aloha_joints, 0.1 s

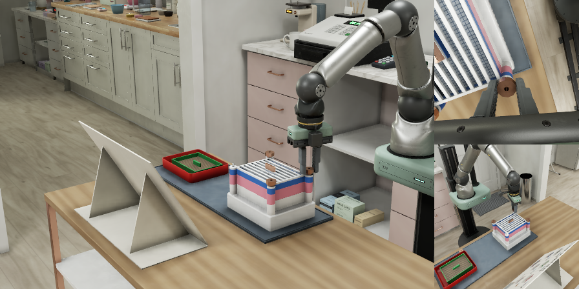R joints -26 32 -22 90 14 61 107, 585 98 151, 0 0 -100, -96 29 1, 25. Torso joints 467. Base. Camera 1654 1273 771, -52 -79 -33, -83 56 -2
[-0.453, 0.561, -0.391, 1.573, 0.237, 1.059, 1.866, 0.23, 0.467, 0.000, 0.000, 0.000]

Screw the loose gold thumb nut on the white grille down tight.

[-0.533, 0.584, -0.507, 1.570, 0.306, 1.077, 2.322, 0.00, 0.467, 0.000, 0.000, 0.000]
